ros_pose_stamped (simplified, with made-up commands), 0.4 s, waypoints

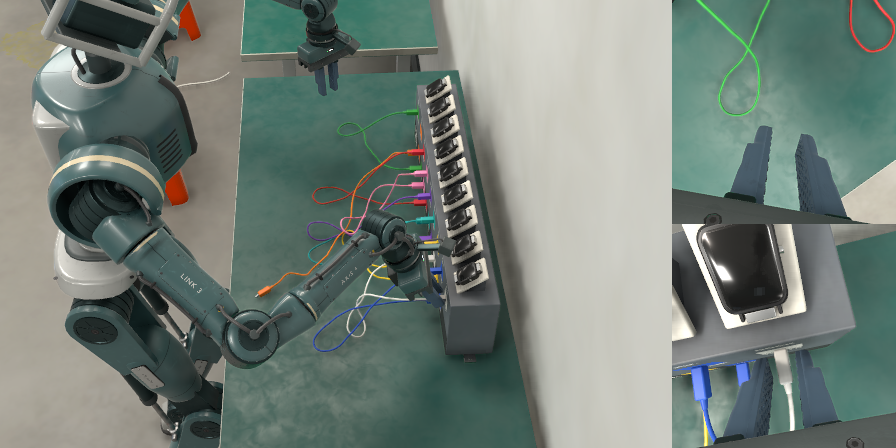R 596 -193 121, 48 0 -88, 0 -100 0, 20. L 411 373 178, 5 -7 -100, -82 -58 -1, 21. Base. Camera 407 -1256 1427, 0 69 -72, 100 -3 -2
right_pose: {position: {x: 0.5960, y: -0.1928, z: 0.1215}, orientation: {x: -0.969, y: -0.002, z: -0.248, w: 0.002}}
right_gripper: {position: 0.0202}
left_pose: {position: {x: 0.4108, y: 0.3730, z: 0.1785}, orientation: {x: 0.887, y: -0.459, z: 0.039, w: 0.017}}
left_gripper: {position: 0.0208}
base: {forward: 0.0000, left: 0.0000, turn_left: 0.000}

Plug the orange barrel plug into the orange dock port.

right_pose: {position: {x: 0.5647, y: -0.2054, z: 0.1564}, orientation: {x: -0.972, y: -0.032, z: -0.233, w: 0.008}}
right_gripper: {position: 0.0242}
left_pose: {position: {x: 0.3971, y: 0.3290, z: 0.1662}, orientation: {x: 0.842, y: -0.536, z: 0.051, w: 0.033}}
